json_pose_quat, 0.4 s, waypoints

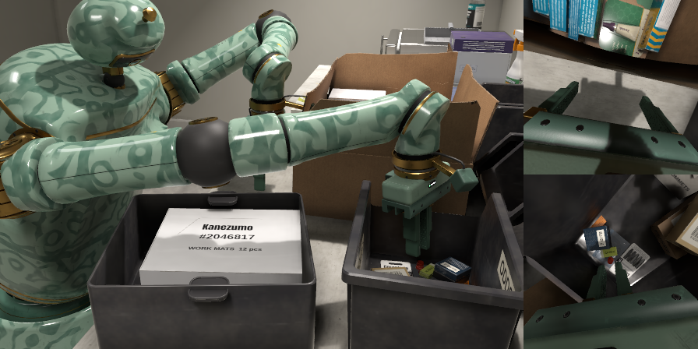R 777 -98 50, 12 1 -99, -52 -85 -7, 17. L 486 100 57, 0 0 -100, 0 -100 0, 110. Camera 730 -807 458, -25 88 -40, 96 27 -1
{"right": {"position": [0.777, -0.098, 0.050], "rotation": [0.020, -0.960, 0.274, -0.057], "gripper": 0.017}, "left": {"position": [0.486, 0.100, 0.057], "rotation": [0.000, -1.000, -0.001, 0.000], "gripper": 0.110}}

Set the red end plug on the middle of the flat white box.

{"right": {"position": [0.780, -0.099, 0.029]}}
